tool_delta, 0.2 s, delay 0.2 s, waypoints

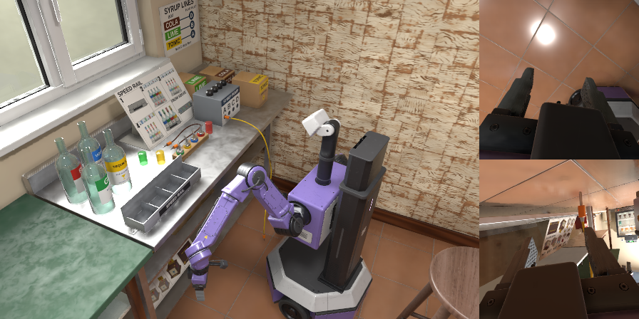R 207 1621 1624, -75 39 -54, 58 0 -81, 69. L -151 1214 835, 0 100 0, 6 0 100, 69. Base. Camera 1737, 0 59 81, 100 1 0

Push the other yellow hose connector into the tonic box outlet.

R494516539483503496487 L500500500500500501500
